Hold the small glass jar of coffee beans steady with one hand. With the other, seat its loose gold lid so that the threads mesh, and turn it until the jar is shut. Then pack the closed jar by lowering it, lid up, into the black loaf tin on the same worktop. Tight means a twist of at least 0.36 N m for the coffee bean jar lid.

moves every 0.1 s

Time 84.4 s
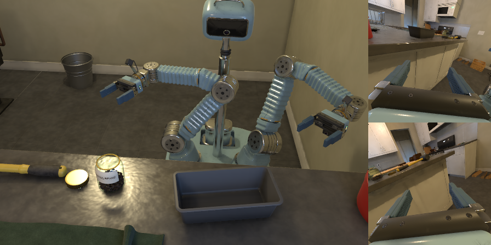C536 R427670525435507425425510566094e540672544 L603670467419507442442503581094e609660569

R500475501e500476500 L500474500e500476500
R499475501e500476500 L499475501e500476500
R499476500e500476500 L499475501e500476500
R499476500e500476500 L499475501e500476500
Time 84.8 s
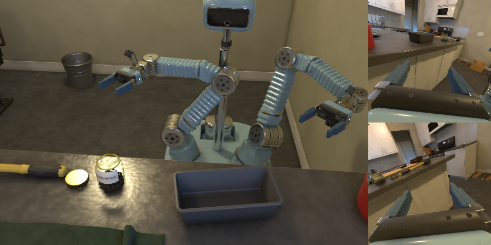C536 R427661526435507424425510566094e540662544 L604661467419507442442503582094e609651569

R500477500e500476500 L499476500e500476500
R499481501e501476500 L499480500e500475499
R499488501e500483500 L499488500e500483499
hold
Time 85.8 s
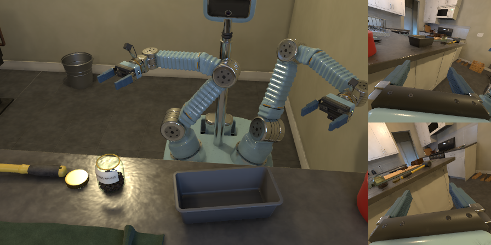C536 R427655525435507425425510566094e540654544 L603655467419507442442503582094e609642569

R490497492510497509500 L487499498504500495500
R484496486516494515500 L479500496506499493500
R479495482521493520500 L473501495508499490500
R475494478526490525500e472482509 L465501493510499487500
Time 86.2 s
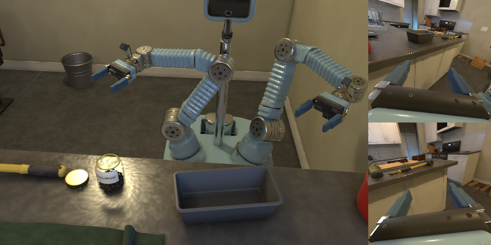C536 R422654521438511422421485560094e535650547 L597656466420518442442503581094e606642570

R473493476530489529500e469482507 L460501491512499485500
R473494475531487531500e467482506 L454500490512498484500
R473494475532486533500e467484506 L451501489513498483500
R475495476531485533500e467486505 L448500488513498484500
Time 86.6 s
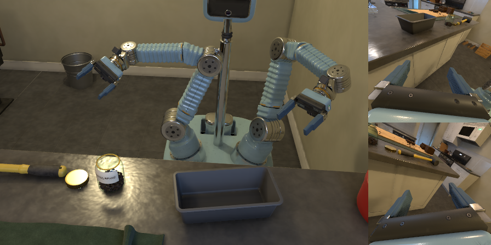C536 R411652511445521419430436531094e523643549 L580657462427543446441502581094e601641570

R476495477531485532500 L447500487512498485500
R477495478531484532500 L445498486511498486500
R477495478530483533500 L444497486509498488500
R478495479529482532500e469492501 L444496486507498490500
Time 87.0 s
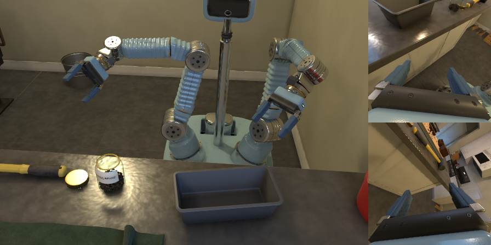C536 R402651503451533419461409486094e511639551 L560657457439563452439501580094e597639563

R479495480529482532500e470494498 L444496485506498493500e489494470
R480496480529482532500e471495497 L444495484504498495500
R480496480529481532500e471496498 L444494483
R480496481529480531500e470496498 L444492483499499501500
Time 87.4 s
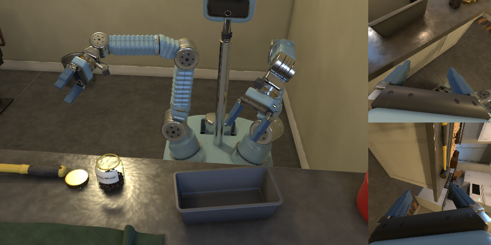C536 R395650496454543422501413451094e499637551 L541656452445571455438502578094e592637551

R480496482530479531500e469497497 L444491482497498504500
R481496482529478531500e469499497 L443490480494498507500
R481496481529478530500e469500496 L443490480493498509500
R481496481529477529500e468501495 L443490479491498511500
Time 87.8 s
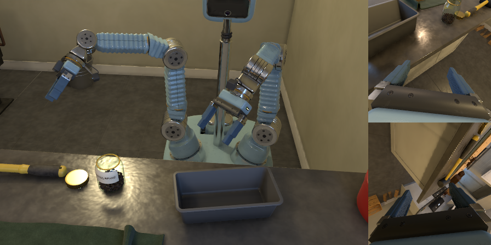C536 R387649488455556430553454429094e487636550 L517653444442565450436502577094e581636544

R481495481529477529500e466502495 L444489479491498511500
R482495481529476528500e466504495 L445490479491498511500
R482495481529475528500 L446489479491499511500
R482496480529475527500 L449490479490499511500
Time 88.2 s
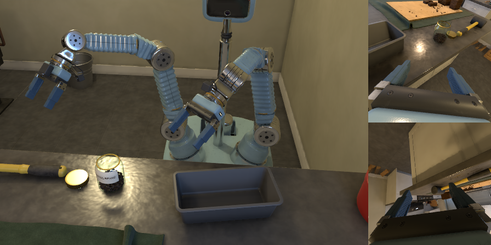C536 R379648480454566440582505443094e474637548 L495650436436551443434501575094e569639539

R481496480529474527500 L449490479490499511500
R482496479529474526500 L451491479490498511500
R482495481528475524500 L453491480490498511500
R483495483526478522500 L458492481490499510500
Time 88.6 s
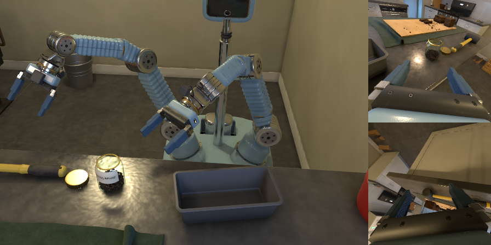C536 R372648472450571450586549484094e455643547 L476647429431535436432501573094e557643533

R485495485522482518500 L464493484491499509500
R489496487517486514500 L473494487493499508500
R493497491511491509500 L482495492495499506500
R497498497506496505500 L492496496
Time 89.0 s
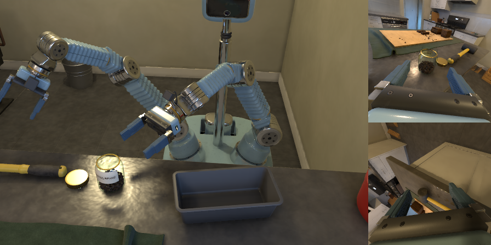C536 R367647467447573457576563512094e441651541 L464646424429523433431500573094e550647528

R500498500
hold
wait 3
L501498501
R502496502 L502497502
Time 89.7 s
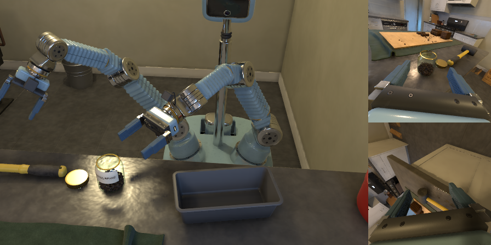C536 R366647467446573458574565516094e441651540 L463645423429521433431500572094e550647528

hold
hold
L501498501
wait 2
L499503498
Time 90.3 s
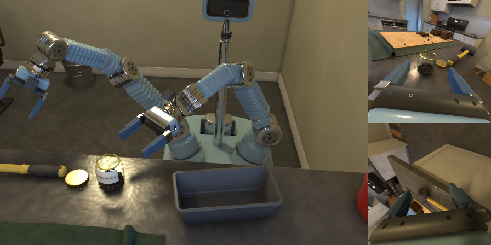C536 R367646467446573458574565516094e441651540 L463645424429521433431500573094e550647528

L496508494
L491516487
L487520482
L481518476
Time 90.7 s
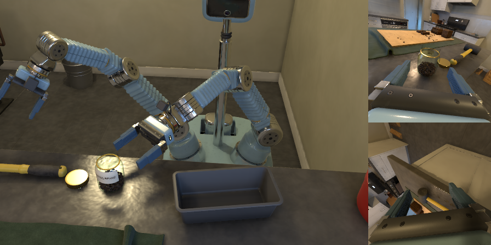C536 R367646467446573458574565516094e441651540 L459651418429521433431500572094e547649524

L476514474
L475509475
L477507478
L482504482
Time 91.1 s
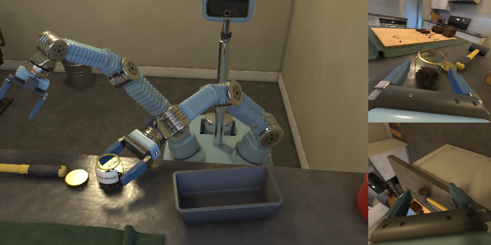C536 R367646467446573458574565516094e441651540 L450656409429522433431500572094e538660513

L486502487
L493500493
hold
hold
hold
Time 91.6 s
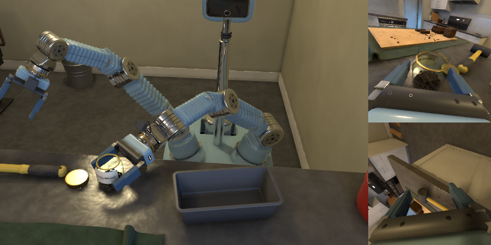C536 R367646467446573458574565516094e441651540 L447656406429521433431500573094e534666507

L501498501500501501464
hold
L502498501500500500500
hold
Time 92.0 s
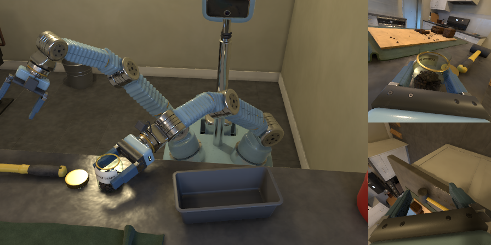C536 R367646467446573458574565516094e441651540 L446656406428521433432500573073e535666507

hold
hold
hold
hold
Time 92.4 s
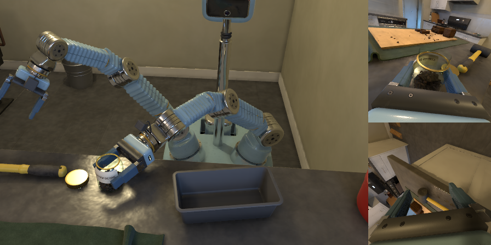C536 R367646467446573458574565516094e441651540 L447656406429521433431500573073e534666507

R507499498502498502500 L505494503500501500500
R513499493505496504500 L511489505500502500500
R522500486510493507500 L521484512500503500500e512481515
R528501480513490510500 L529483520499504500500e520471525
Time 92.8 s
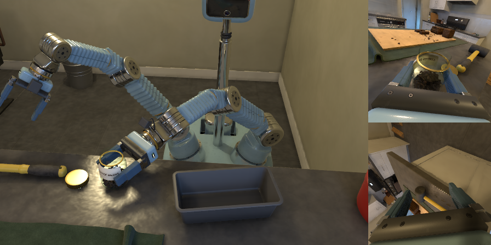C536 R370647464444573460571567523094e443650540 L450654407428521434433500574073e537662509

R536502474517487513500 L537485530499505501500e530462535
R542502471520486515500 L543489536500505501500e539460537
R545503468522485516500 L546493539500505500500
R546503467522484516500 L545496540500506500500
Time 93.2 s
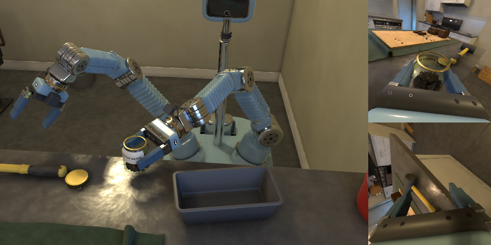C536 R384648453438571468552568551094e445650535 L465650419423520439438500578073e552647523

R546502467523484516500 L544497540500506500500
R546502466523485517500 L543497539501506500500
R546502466523486517500 L540497538501506499500
R546502468523486517500 L539497535500505499500
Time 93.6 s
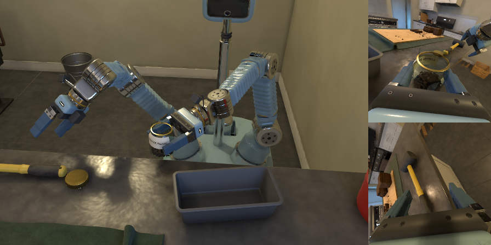C536 R401650440429566476525556579094e448652523 L481650433419520445444500583073e573638532

R546502469524486515500 L536496533500505499500
R544501471524487514500 L534496531500505499500
R543502472524488513500 L531496529500505499500
R540501474522490512500 L529497526500504500500
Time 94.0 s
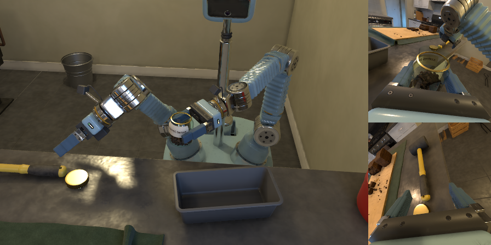C536 R418651428421559482502531595094e456655508 L494649445416520450449500586073e593636537

R538501476521491511500 L524497521501503500500
R535501479519492509500 L519497516501502500500
R527500484515493507500 L510497510
R519500489511495505500
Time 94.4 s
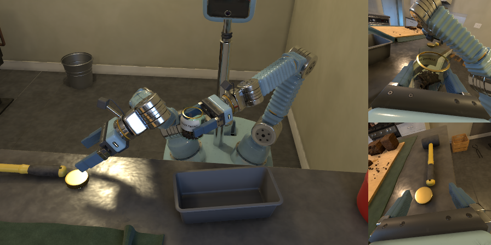C536 R431652420416553488489505599094e469660495 L501649451414521453452500587073e607638536

R510499495
R504499498
R500498501
hold
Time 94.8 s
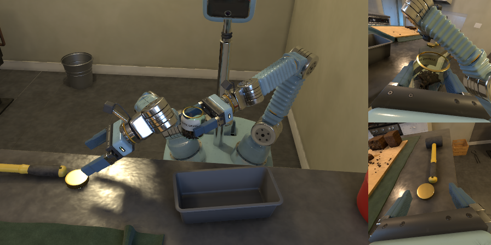C536 R433652418415552488486500599094e472661493 L501649451415521452451500587073e608638536

hold
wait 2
R499499501
hold
hold
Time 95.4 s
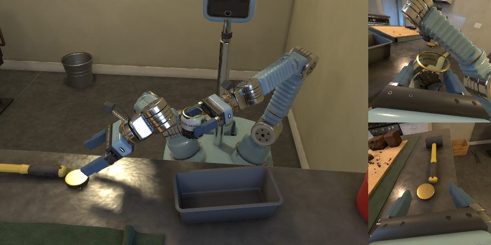C536 R433652418415552488486500599094e472661493 L501649451414521453451500587073e607638536

R500498501
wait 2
R496501498500500503492e495504497
R491504495500500505500
R483510490499500508500 L501498501
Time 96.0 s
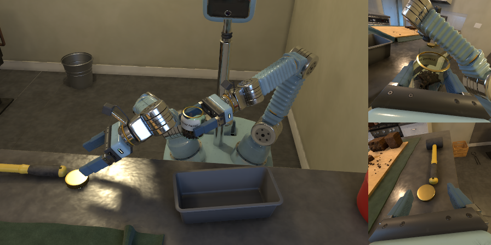C536 R431653417414549488486499599086e470662493 L501649451414521453451500587073e607638536

R479515487498500509500
R481519487499500503500
R487520490501500496500
R494515495501500492500
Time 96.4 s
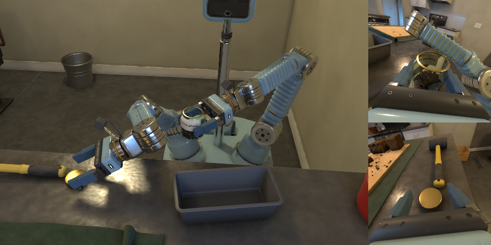C536 R425659412411544488487500599086e466665491 L501649451415521452451500587073e607638536

R499510498501500493500
R500504500500500495500
hold
hold
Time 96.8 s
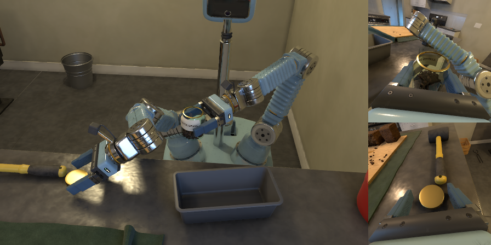C536 R424663411415552489487500599086e466667490 L501649451414521453451500587073e607638536

R501498502
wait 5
R501498501
hold
hold
R501498501500500500461
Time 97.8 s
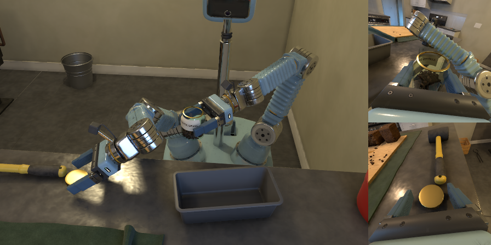C536 R424663411415552489487500599086e466666490 L501649451414521453451500587073e607638536

hold
hold
hold
hold
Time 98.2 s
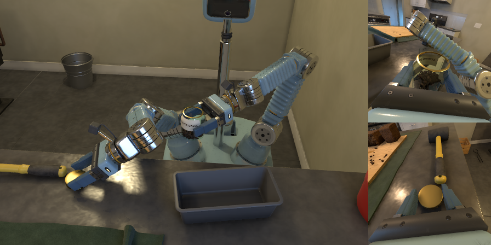C536 R424663411415552489487500599060e466666490 L501649451414521453451500587073e607638536

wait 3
R501494501499498500500 L497498500498500500500
R502489501498495500500 L491499497496501499500
R505483504496491499500 L482500493493501499500
R507479507495488499500 L474502490490500499500
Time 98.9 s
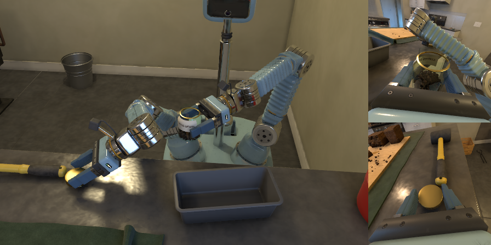C536 R425660411416551483481502598060e464664493 L498649450414520452452504588073e602637537

R510474513493485499500e475477538 L468503487488500498500
R513471518492482498500e473475547 L464503485487500498500
R515469525492481498500 L462503484486501498500e446501495
R517469529492480498500 L462502484485500498500e445504496
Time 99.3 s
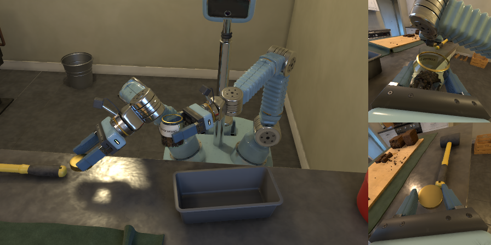C536 R428652416421550464464510593060e455654510 L486651445414515450453517586073e585636535

R519470532492480499500 L465502485486500498500
R521472534492480499500 L469501487488500499500
R523474533492480499500 L477500490490500499500
R525477531492479499500 L485499494493500499500
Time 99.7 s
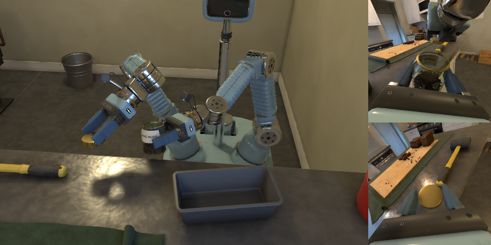C536 R436640429436545437439521577060e456643538 L472653439415508449454533582073e568639534

R527480527492480499500 L493498497496500500500
R527481524491480500500
R527484521490481500500
R527487519490481501500
